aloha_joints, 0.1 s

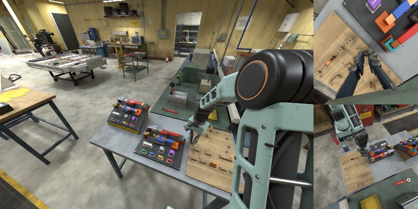R joints -14 26 -1 113 0 42 -139, 462 105 102, -1 0 -100, 46 89 -1, 12. Torso joints 399. Base. Camera 1 168 691, 75 30 -59, 37 -93 0
[-0.248, 0.455, -0.009, 1.965, 0.001, 0.728, -2.426, 0.09, 0.399, 0.000, 0.000, 0.000]

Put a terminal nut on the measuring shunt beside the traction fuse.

[-0.338, 0.471, 0.019, 1.928, -0.010, 0.740, -2.467, 0.00, 0.399, 0.000, 0.000, 0.000]
